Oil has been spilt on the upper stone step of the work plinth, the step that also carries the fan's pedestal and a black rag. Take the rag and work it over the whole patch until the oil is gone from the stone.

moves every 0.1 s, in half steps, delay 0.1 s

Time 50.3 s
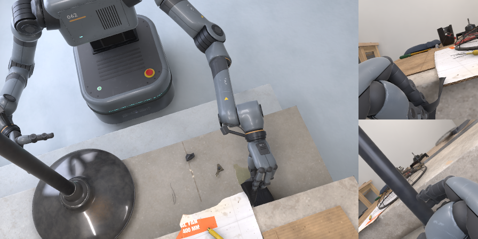C564 R358772355598518492493492401096t517487622i529606624m506607625r482607621e299804464 L525788326487577438456551573000t516460624i524450625m506453623r486457556e495776458

L488580538500502500500
L483566551502504501500
L480544563504504501500
L480524569504506501500e523518575
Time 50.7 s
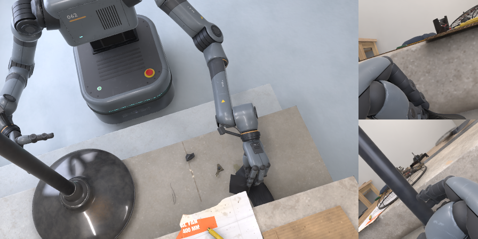C564 R358772355598518492493492401096t517487622i529606624m506607625r482607621e299804464 L522804332487577438457551574000t516460624i524450625m506453623r486457556e493786468

L479510571504508500500
L479508571504510500500
L479506571504508501500
L479506571506508502500
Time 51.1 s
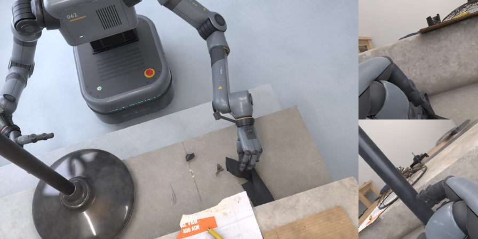C564 R358772355598518492493492401096t517487622i529606624m506607625r482607621e299804464 L517809350484579441461549578000t516460624i524450625m506453624r486457556e498789484

L477510571504508501500
L475514570504506501500
L476520568
L477524566
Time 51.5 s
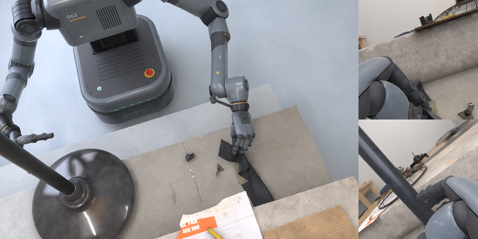C564 R358772355598518492493492401096t517487622i529606624m506607625r482607621e299804464 L513811363480580444464547580000t516460624i524450625m506453624r486457556e500789500

L477522566504504500500
L478514569510506497500
L478506569514510497500
L480502569518512498500
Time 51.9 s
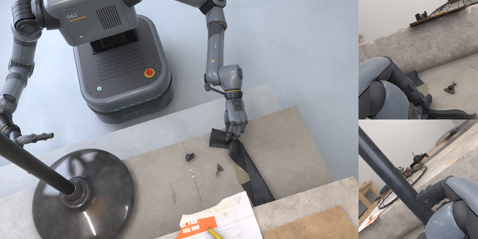C564 R358772355598518492493492401096t517487622i529606624m506607625r482607621e299804464 L508816380480583447466544583000t516460624i524450625m506453624r486457556e499788515

L481492568520514497500
L479482565520514497500
L484462552514510497500
L490444537507504498500
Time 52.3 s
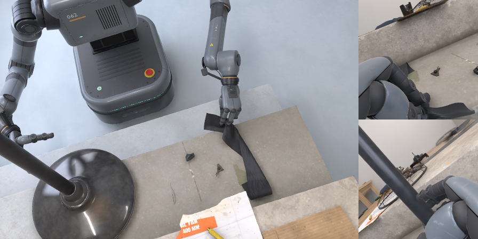C564 R358772355598518492493492401096t517487622i529606624m506607625r482607621e299804464 L503814396478589461475533591000t516460624i524450625m506453624r486457556e505773526

L496430522
L499426513502502501500
L500424506
L499424504
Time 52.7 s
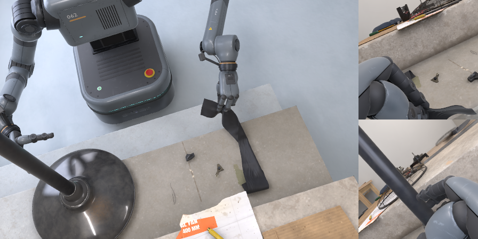C564 R358772355598518492493492401096t517487622i529606624m506607625r482607621e299804464 L502800402478591464477531592000t516460624i524450625m506453624r486457556e508759531

L501424503498500499500
L502426501496500499500
L503426499494500498500
L503424497493500497500
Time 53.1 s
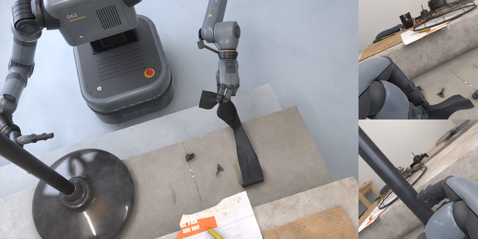C564 R358772355598518492493492401096t517487622i529606624m506607625r482607621e299804464 L502784402478590463477532592000t516460624i524450625m506453624r486457556e509752533

L504426495493500497500e503488499
L504426495493500497500e504484495
L503426497493500497500
L503424497491500496500
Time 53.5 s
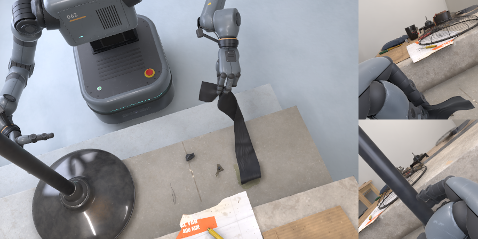C564 R358772355598518492493492401096t517487622i529606624m506607625r482607621e299804464 L503767401480588458478538590000t516461624i524450625m506453624r486457556e509750533

L501424496491500496500
L502424494493500497500
L504426495493500497500
L503428497493500497500
